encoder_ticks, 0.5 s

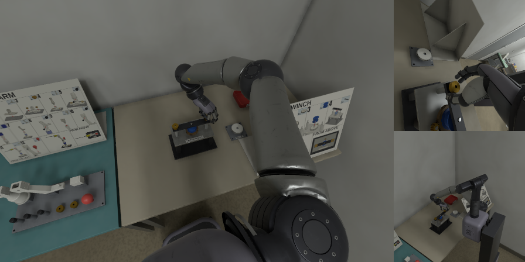R joints 101 29 45 65 117 97 -3, 492 -245 173, -1 1 -100, -88 -48 0, 38, tips 13 14 104, 20 65 105, 5 64 105, -8 34 55. Torso joints 843. Base. Head -24 57. Camera 115 -30 742, 49 -22 -84, -41 -91 0
3195,2373,2564,2790,3375,3153,2012,38,13,14,104,20,65,105,5,64,105,-8,34,55,843,0,0,2048,1775,2701

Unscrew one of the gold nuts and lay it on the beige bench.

3140,2484,2627,2674,3682,3088,2536,38,13,14,104,20,66,105,5,64,105,-8,34,55,843,0,0,2048,1775,2699
